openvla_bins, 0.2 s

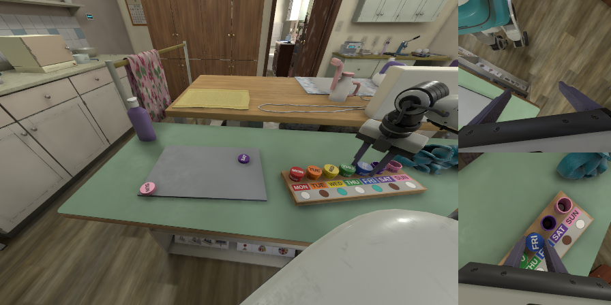R 465 53 528, 15 67 73, 62 51 -60, 44. L -392 114 146, 0 77 64, -85 34 -40, 128. Head -32 40. Camera 1363, 0 -77 -64

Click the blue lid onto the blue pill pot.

128 117 118 128 128 128 69 128 128 128 128 128 128 255 128 128
